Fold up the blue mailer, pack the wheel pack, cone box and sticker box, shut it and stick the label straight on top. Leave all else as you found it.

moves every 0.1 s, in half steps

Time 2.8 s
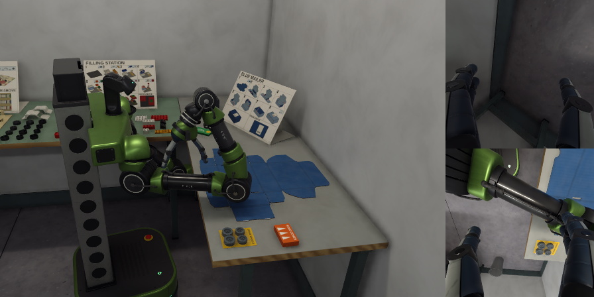C528 R475658521499600500593501537126t500425646i512574647m488574647e522681522 L539816699544588518418548468126t500575645i512426647m488426647e448753664

R498498501 L498498501
hold
hold
L500498500
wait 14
R492494501500500504500t500501500i500499500m500499500 L498498494t500499500i500501500m500501500
R460472503500504526500t500509500i500491500m500491500 L502500467501502497500t500491500i500509500m500509500
R427442506502508553500t500512500i500488500m500488500 L504500436502502495500t500488500i500512500m500512500
R408416518505510571500t500511500i500489500m500489500 L504500412503504492500t500489500i500511500m500511500
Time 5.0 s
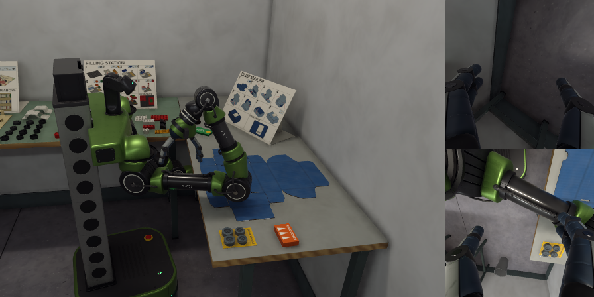C528 R469654521487599500593512535115t500433646i512565647m488565647e522681522 L540816695545587518419549469116t500567646i512434647m488434647e447755661

R411402530510510578500t500510499i500490499m500490499 L498500404503504490500t500497500i500501500m500501500
R425392543515510576500t500511500i500489500m500489500 L492500404501502491500t500490501i500508501m500508501
R437386551519512574500t500511500i500489500m500489500 L485500405501502491500t500499500i500501500m500501500
R451380556524512570500t500512500i500488500m500488500 L478500408501500491500t500489501i500509501m500509501
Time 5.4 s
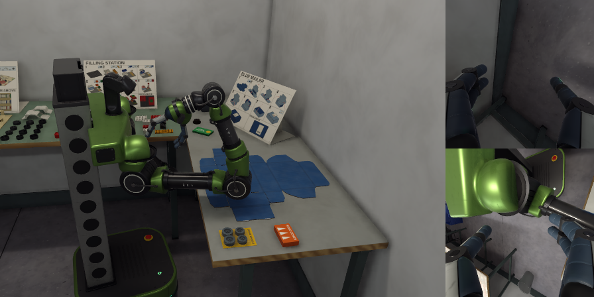C528 R455636527446584508581549532089t500446646i512552647m488552647e522680525 L539816678550585518421553471100t500558646i512441647m488441647e441761653

R464376560525514568500t500511497i500489496m500489496 L470500409499500492500t500501499i500500499m500500499
R479372560526514565500t500511492i500489491m500489491 L462500412499500492500t500494500i500504500m500504500
R490370560527516562500t500513485i500487485m500487485 L455498415499498492500t500504499i500498499m500498499
R503370555527516562500t500510490i500492492m500492492 L446498420499496492500
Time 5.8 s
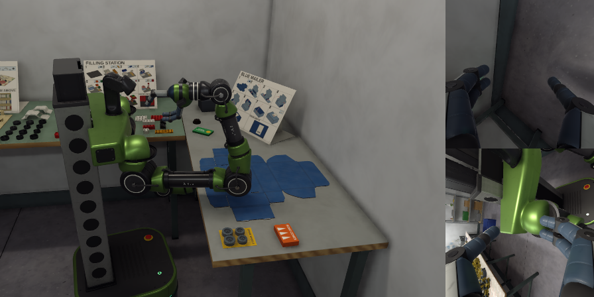C528 R450614538420555524560572535058t500461638i512536638m488536638e523679529 L534816663554582519423557470094t500555646i512444647m488444647e432768646

R513370553526518560500t500505499i500497500m500497500 L438498426497494493500
R527370545525518561500t500501496i500499496m500499496 L428498434497494493500
R536370542523518562500t500503498i500498498m500498498 L423498443495492493500
R548372533520516561500t500511495i500493497m500493497 L418496451496490495500
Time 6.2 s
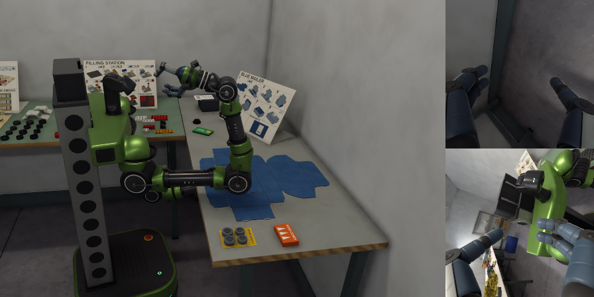C528 R453591546410520538536584541047t500467632i512532633m488532633e523679531 L522816651557580520427560467100t500559646i512442647m488442647e418774642

R556374527518514562500t500501498i500499498m500499498 L413496460496488495500
R568378518514510561500t500503498i500496497m500496497 L409496468497488497500
R575382511512508562500t500496499i500502498m500502498 L406496475495486498500
R586388504508506563500 L405494482496486500500
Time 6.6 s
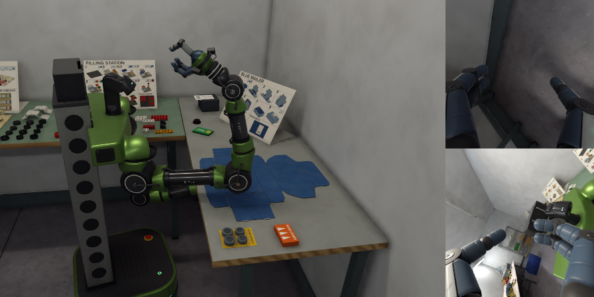C528 R465569550411484544508588547040t500471630i512528630m488528630e523678533 L507815644557579522431561460100t500559646i512442647m488442647e403777640

R594394499506504564500t500497500 L405494489496484500500
R602404496505502565500 L405492493496484501500
R608412495504502563500 L404492498496482501500
R614420495504500563500 L404490502495482504500
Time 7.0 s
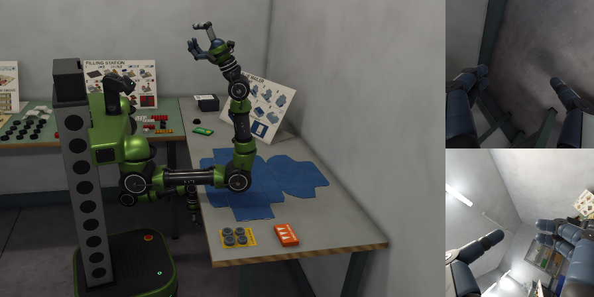C528 R482551549424452544476584549045t500469629i512530630m488530630e523678533 L491814643555580526435559452100t500559646i512442647m488442647e388778640

R619428495505500561500 L405490506495482504500
R623440494505500561500 L406490508495482504500
R624450493504502559500 L411492508498482505500
R627460494502502559500 L435494505
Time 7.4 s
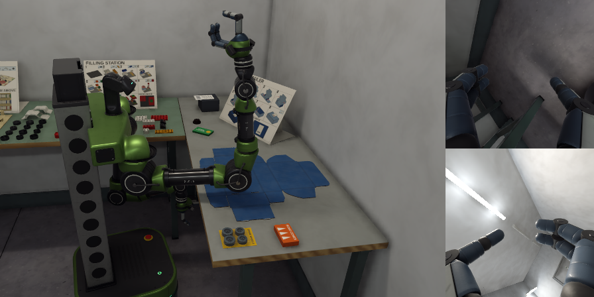C528 R504540548446428543449569551045t500469629i512531630m488531630e523678533 L474813644550582529440557444100t500559646i512442647m488442647e373777641

R631468495502500559500 L467496503499494503500
R636478495503500561500
R638488494503500561500
R637498492503502561500
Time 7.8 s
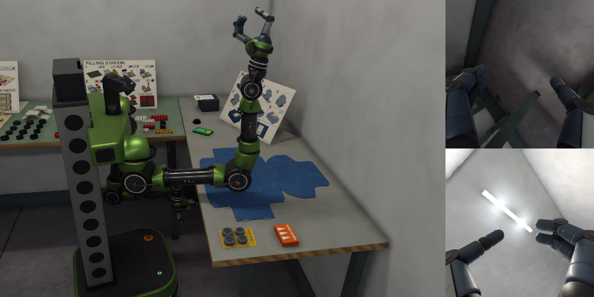C528 R529535547474413542428547551045t500469629i512531630m488531630e523677533 L470812644548583530441556442100t500559646i512442647m488442647e370777641

R635508493502504559500
R633518498500506558500
R631528505498508559500
R628540513495510558500
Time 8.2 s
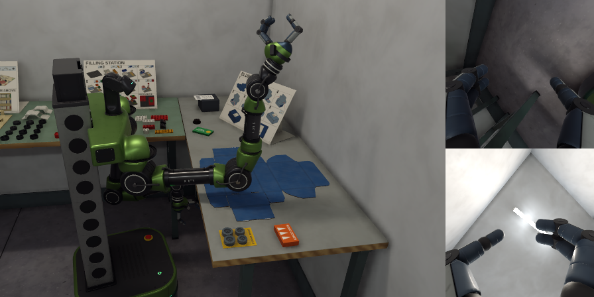C528 R553538547506410542418519553045t500469629i512531630m488531630e523677533 L470812644548583530440556442100t500559646i512442647m488442647e370777641

R624550519491512558500
R618562526486514557500
R611570529484514556500
R604578534479514556500
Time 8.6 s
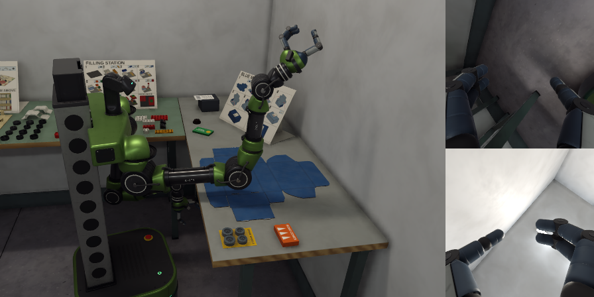C528 R575548551539420546420496559045t500469629i512531630m488531630e523676536 L470812644548583530440556442100t500559646i512442647m488442647e370777641

R598586536477512556500
R588594538476510557500
R580602539476510557500
R571608538474508558500
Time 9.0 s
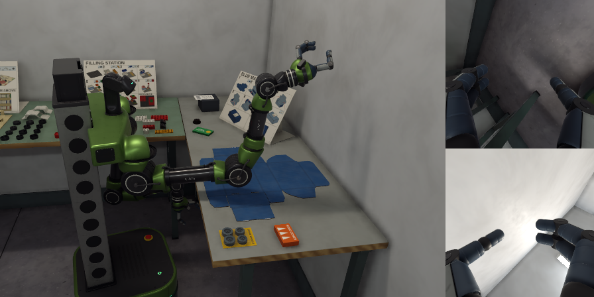C528 R591563557562441552427481565045t500469629i512531630m488531630e523676539 L470812644548583530440556442100t500559646i512442647m488442647e370777641

R564614537474504558500
R553620535476502559500
R542626530478500563500
R529630525483500565500
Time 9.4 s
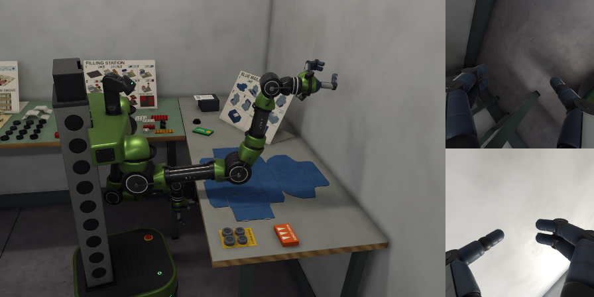C528 R603587564579478557439466571045t500469629i512531630m488531630e523675543 L470812644548583530440556442100t500559646i512442647m488442647e370777641

R520628518488498565500
R509594511492498549500
R504550505
R498514501497500510500
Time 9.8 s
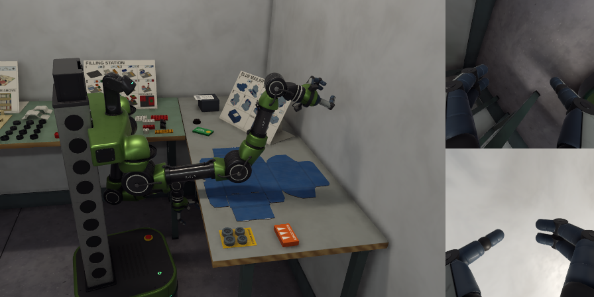C528 R606605566581506558451453573045t500469629i512531630m488531630e522674544 L470812644548583530440556442100t500559646i512442647m488442647e370777641

hold
hold
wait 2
R496496501
R494494502
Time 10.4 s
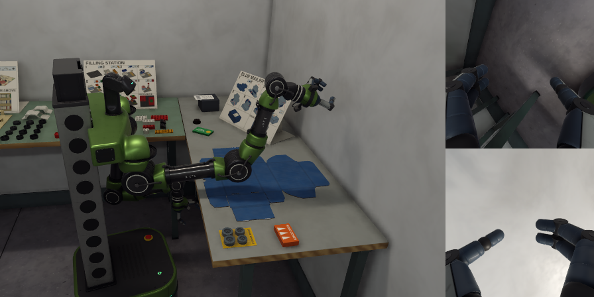C528 R606606566581507558451453574045t500469629i512531630m488531630e522674544 L470812644548583530440556442100t500559646i512442647m488442647e370777641

hold
hold
hold
hold
B495495501
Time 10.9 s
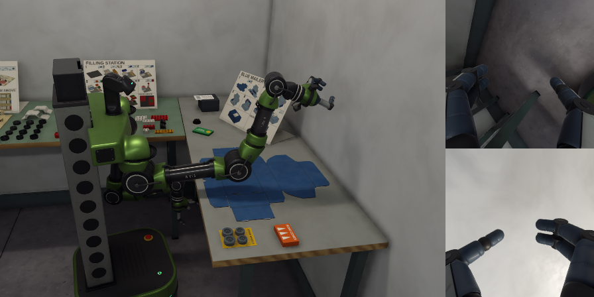C528 R606605566581507558451453574045t500469629i512531630m488531630e522674544 L470812644548583530440556442100t500559646i512442647m488442647e370777641

B486486503
B476474506
B468464508
B462458510
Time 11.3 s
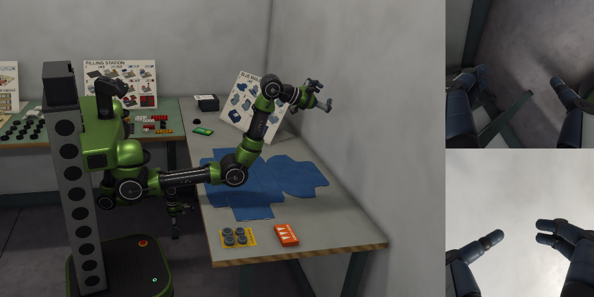C528 R600605556580507559450453573045t500469629i512531630m488531630e518674534 L464812631547583531442556441100t500559646i512442647m488442647e365776629

R500500496 B459455510
B459456510
B463460509
B469467508
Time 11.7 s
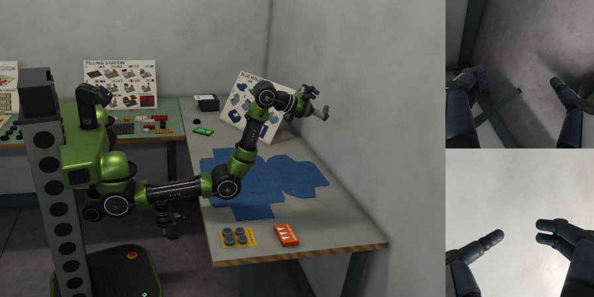C528 R592605538579507562448453571045t500469629i512531630m488531630e511674515 L454812610546582532443556439100t500559646i512442647m488442647e355777605

B478477505
B489488503
hold
hold
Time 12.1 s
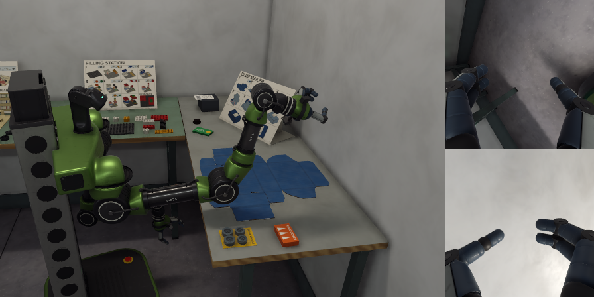C528 R590605535578507562447453571045t500469629i512531630m488531630e508674509 L451812605546582533444556439100t500559646i512442647m488442647e351777597

hold
hold
hold
hold
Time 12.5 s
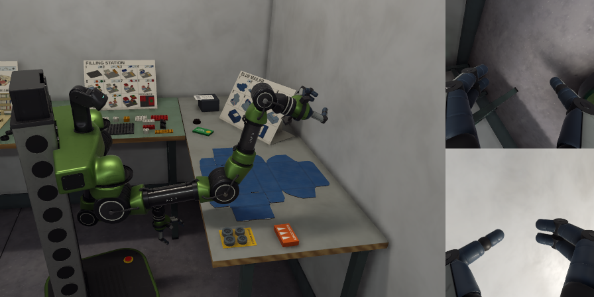C528 R591605535578507562448453571045t500469629i512531630m488531630e509674509 L451812605546583533444556439100t500559646i512442647m488442647e351777597

hold
hold
R496494500 L500494500
R496486500e500490500 L500488500e502490499
R497478499e500480500 L500480500e500480500
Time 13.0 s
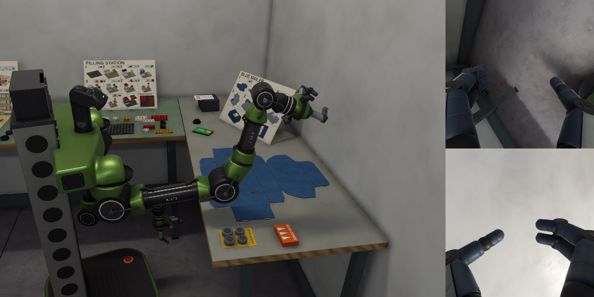C528 R591604535578507562448453571045t500469629i512531630m488531630e508673509 L451811605546583533444556439100t500559646i512442647m488442647e352776597

R498470501e500472500 L498472501e500468500
R498464501e501466502 L498464501e500462500
R496456501e501458502 L498456501e500456500
R496446501e501450502 L500448500e502452499
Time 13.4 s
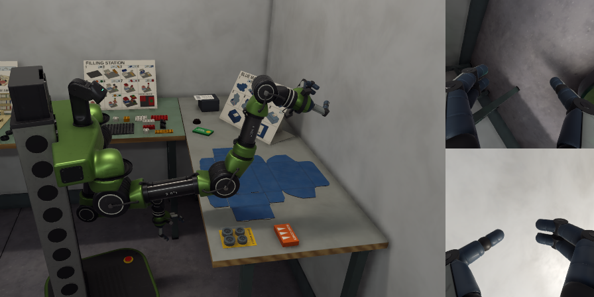C528 R591599535578507562448453571045t500469629i512531630m488531630e509667509 L451806605546583533444556439100t500559646i512442647m488442647e351770597

R496440500e498442501 L500442500e502450499
R498432501e498434501 L500436500e504450500
R497438499e498440501 L497440499e503450501
R496440501e498444501 L497442499e502450499
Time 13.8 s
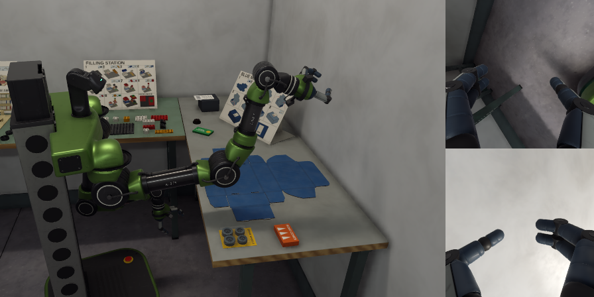C528 R591587535578507562447453571045t500469629i512531630m488531630e508657509 L451795605546583533444556439100t500559646i512442647m488442647e352762597

R496448501e500450500 L498448501e502450499
R498448501e501450502 L500448500e502450499
R498450501e500452500 L500450500e502448499
R497448499e500452500 L500450500e500448500
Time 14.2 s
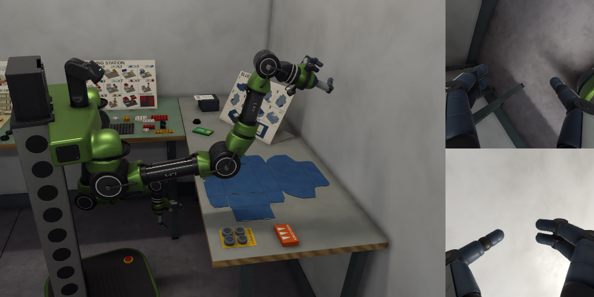C528 R591580535578507562448453571045t500469629i512531630m488531630e508648509 L451787605546583533444556439100t500559646i512442647m488442647e352753597

R496446500e500450500 L498448501e500448500
R496448500e500450500 L498448501e500448500
R496446501e501448502 L498446501e502448499
R498446501e501450502 L498448501e502448499
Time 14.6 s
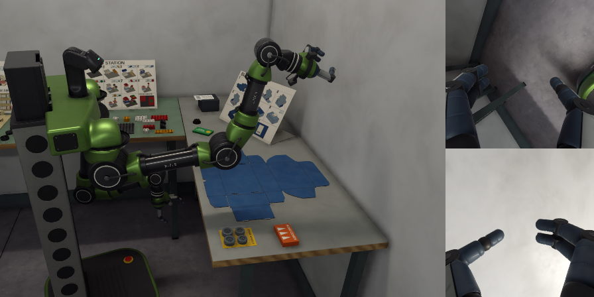C528 R591570535578507562448453571045t500469629i512531630m488531630e508639509 L451777605546583533444556439100t500559646i512442647m488442647e352744597

R498446501e501450502 L500448500e502448499
R496444501e500448500 L500446500e502448499
R496446500e500448500 L500446500e502448499
R496446500e500448500 L498446501e500448500
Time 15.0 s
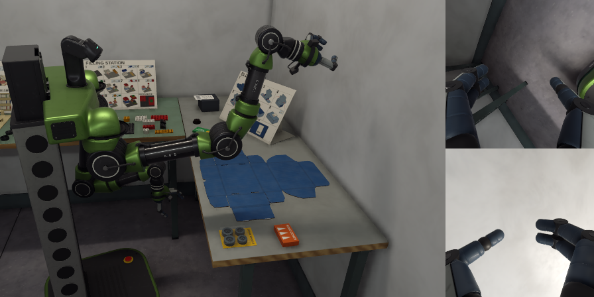C528 R591561535578507562448453571045t500469629i512531630m488531630e508630509 L451768605546583533444556439100t500559646i512442647m488442647e352735597

R497444499e500446500 L498446501e502448499
R498444501e500446500 L498446501e502448499
R496444501e501448502 L497446499e502448499
R496448501e501450502 L497448499e502448499
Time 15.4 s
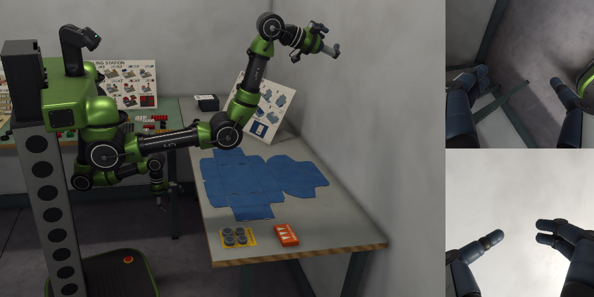C528 R591551535578507562448453571045t500469629i512531630m488531630e508621509 L451759605546583533444556439100t500559646i512442647m488442647e352726597

R496448501e501452502 L497450499e500448500
R496446501e500448500 L500446500e502448499
R496446500e500448500 L500446500e502448499
R496444500e500446500 L500444500e504448499
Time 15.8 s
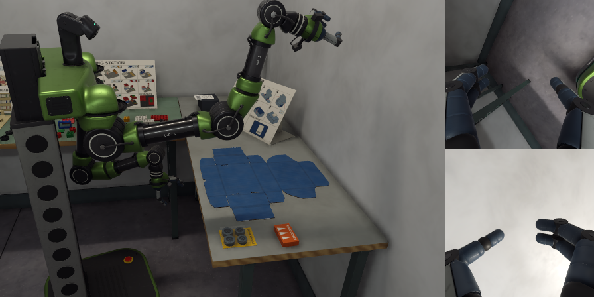C528 R591543535578507562448453571045t500469629i512531630m488531630e508612509 L451750605546583533444556439100t500559646i512442647m488442647e352717597

R497446499e500448500 L498448501e502448499
R498444501e500446500 L498446501e502448499
R496446501e501450502 L498450501e500448500
R496446501e501450502 L498448501e502448499
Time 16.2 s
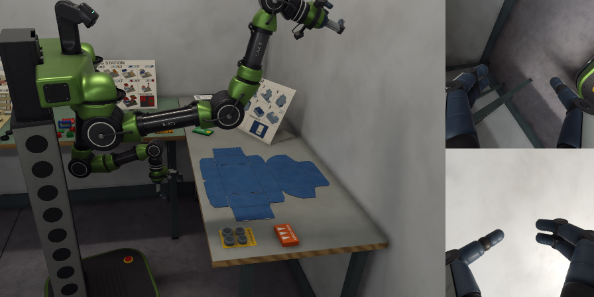C528 R591533535578507562448453571045t500469629i512531630m488531630e508603509 L451741605546583533444556439100t500559646i512442647m488442647e352708597

R496448501e501450502 L498450501e502448499
R496444500e500446500 L498446501e502448499
R496446500e500448500 L498446501e502448499
R496444500e500448500 L498446501e502448499
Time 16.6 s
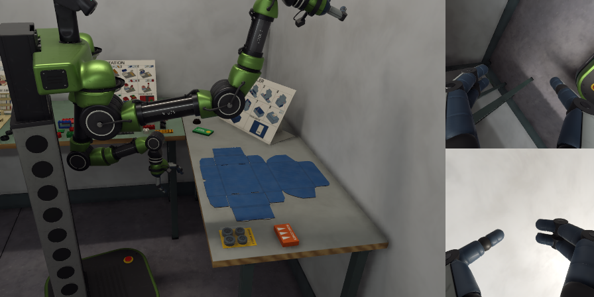C528 R591525535578507562448453571045t500469629i512531630m488531630e508594509 L451732605546583533444556439100t500559646i512442647m488442647e352699597

R496446501e501450502 L498448501e502448499
R496446501e501448502 L498446501e502448499
R496446501e501448502 L497448499e502448499
R496448500e500450500 L497448499e502448499
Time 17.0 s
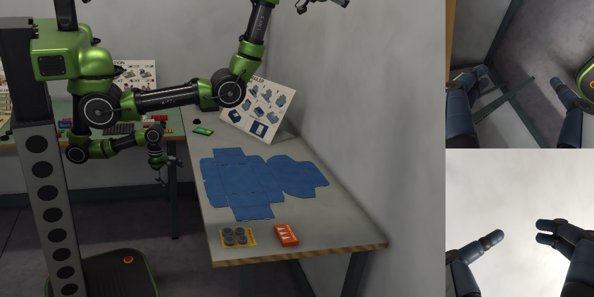C528 R591516535578507562448453571045t500469629i512531630m488531630e508585509 L451723605546583533444556439100t500559646i512442647m488442647e352690597

R496448500e500450500 L499450498e502448499
R497452499e500454500 L500452500e502448499
R498456501e501460502 L498458501e500448500
R496464501e501466502 L498466501e500456500
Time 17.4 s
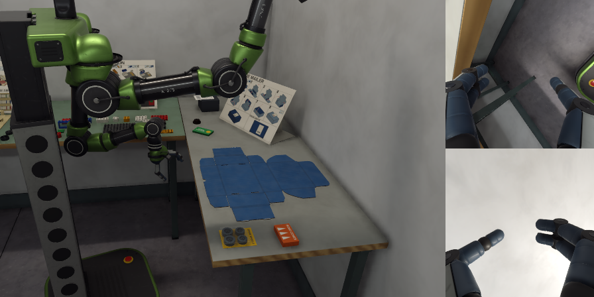C528 R591508535578507562448453571045t500469629i512531630m488531630e508577509 L451715605546583533444556439100t500559646i512442647m488442647e352681597

R496472501 L498474501e500468500
R496480501 L498482501e502482499
hold
hold
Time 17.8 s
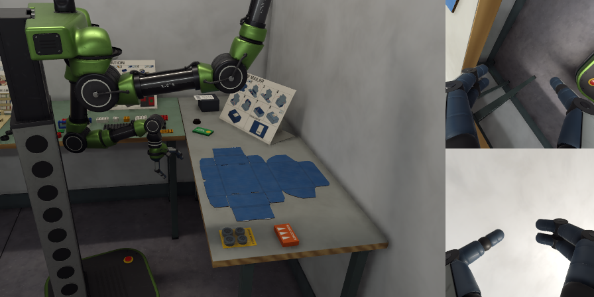C528 R591505535578507562448453571045t500469629i512531630m488531630e509574509 L451712605546583533444556439100t500559646i512442647m488442647e351676597

R496496500
hold
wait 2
R477540503497500493500 L514470497496492489500
R457582506492498486500 L527442493491484478500
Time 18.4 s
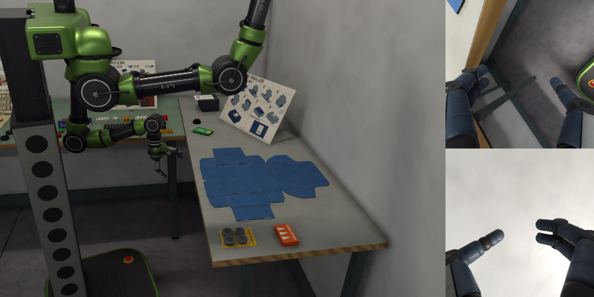C528 R589508535578506562447455571045t500469629i512531630m488531630e509575509 L452710605548582533447557437100t500559646i512442647m488442647e351676597

R444618510489496483500 L543422489485478469500
R442624511488496486500 L550418486482474466500
R440626511487496488500 L558422483478474468500
R438624512485496491500 L562428484477474470500
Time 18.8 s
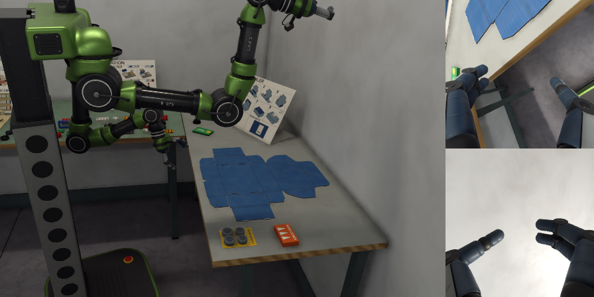C528 R580529536577503563442465573045t500468630i512531630m488531630e507602511 L462697603558575532468557424100t500559646i512442647m488442647e354677597

R436624513484496493500 L569438483474474474500
R438624512483496496500 L575446483473474476500
R438624512482496499500 L582456480473474481500
R438622512480496499500 L588466478472474483500
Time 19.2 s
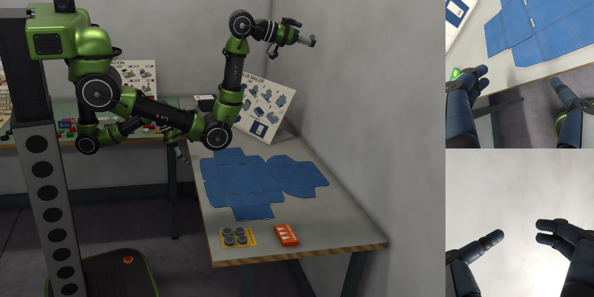C528 R569551538576507564439473575045t500469630i512531630m488531630e500624512 L476688600562572531488548413100t500559646i512442647m488442647e364678597

R439622514478496500500 L592478476470476490500
R438622512479494502500 L594488475469478493500
R439620514477494503500 L594496477471480499500
R439620514478494505500 L592504478473482502500
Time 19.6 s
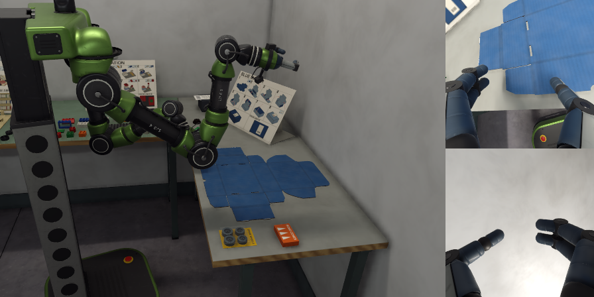C528 R559572540574516565437483576045t500469630i512531630m488531630e489642513 L492686596560575526502532405100t500559646i512442647m488442647e379678597

R439620514476494505500 L592508478474482506500
R437620515474492506500 L592512478475484508500
R437618515473492507500 L594516477476484510500
R436618513471492507500 L592518478477486512500
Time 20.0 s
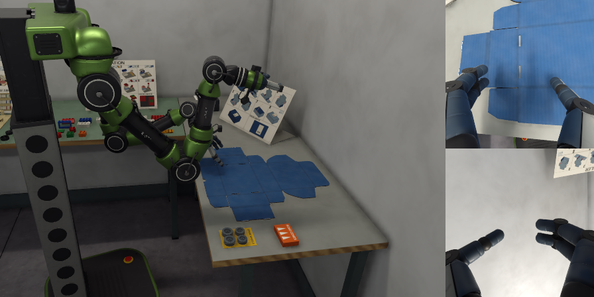C528 R550591542572526565435491576045t500469630i512531630m488531630e474656513 L506688592555581522509520402100t500559646i512442647m488442647e395675597

R437618515470490510500 L592516478480486515500
R437618515468488511500 L592516478481486516500
R437618515466488512500 L594512477481486518500
R437618515466486512500 L588508478483488517500
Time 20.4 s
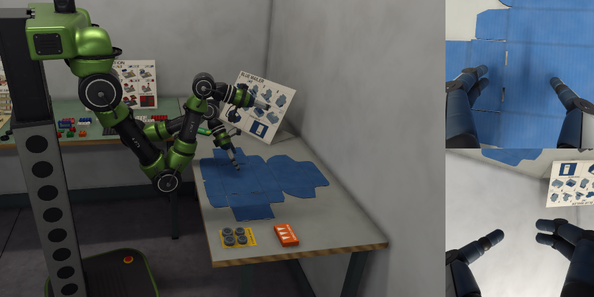C528 R538615545565544562430502572045t500469630i512531630m488531630e458667511 L525692588543589515518508402100t500559646i512442647m488442647e412668597

R437618515463484510500 L562502484488492513500
R437618515461482511500
R435616515460482512500
R435616515458480513500
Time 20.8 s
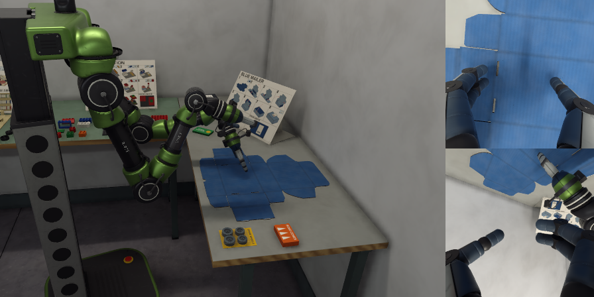C528 R527636547555562556423513562045t500469630i512531630m488531630e441674508 L531692586539591513520505402100t500559646i512442647m488442647e422663597

R436616517457476511500
R438618516455474512500
R438618516452472511500
R435618515452470509500
